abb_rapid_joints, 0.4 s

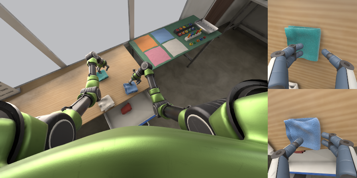R joints -9 12 87 51 -101 92, 506 -45 869, -5 16 -99, 29 -94 -17, 50, tips 0 -34 146, 12 33 147, -12 33 147. L joints 7 32 60 27 -79 105, 686 269 870, 0 19 -98, 43 -89 -17, 50, tips 0 34 145, 12 -33 146, -12 -33 147. Torso joints 680. Base. Head -5 66. Camera 94 -5 1663, 40 -4 -91, -9 -100 0
T_ROB_R: MoveAbsJ [-9.1,12.2,86.6,50.6,-101.4,91.5], vmax, fine, tool0;
T_ROB_R: g_MoveTo 49.5;
T_ROB_R: Set_thumb [0.0,-33.9,145.7];
T_ROB_R: Set_index [11.5,32.8,146.7];
T_ROB_R: Set_middle [-11.5,32.6,146.7];
T_ROB_L: MoveAbsJ [6.7,32.2,60.5,27.4,-79.0,104.9], vmax, fine, tool0;
T_ROB_L: g_MoveTo 49.9;
T_ROB_L: Set_thumb [0.0,34.3,145.1];
T_ROB_L: Set_index [11.5,-32.5,146.2];
T_ROB_L: Set_middle [-11.5,-32.9,146.5];
Set_torso [680.2];
Set_base [0.0,0.0,0.0];
Set_head [-5.0,65.9];

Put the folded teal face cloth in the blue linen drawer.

T_ROB_R: MoveAbsJ [-9.0,12.2,86.5,50.6,-101.4,91.4], vmax, fine, tool0;
T_ROB_R: g_MoveTo 49.4;
T_ROB_R: Set_thumb [0.0,-34.0,145.6];
T_ROB_R: Set_index [11.5,33.2,146.6];
T_ROB_R: Set_middle [-11.5,32.7,146.6];
T_ROB_L: MoveAbsJ [6.7,32.9,57.1,27.6,-76.9,103.8], vmax, fine, tool0;
T_ROB_L: g_MoveTo 50.2;
T_ROB_L: Set_thumb [0.0,34.4,145.0];
T_ROB_L: Set_index [11.5,-32.6,146.1];
T_ROB_L: Set_middle [-11.5,-32.4,146.3];
Set_base [0.1,0.0,0.0];
Set_head [-4.9,65.9];
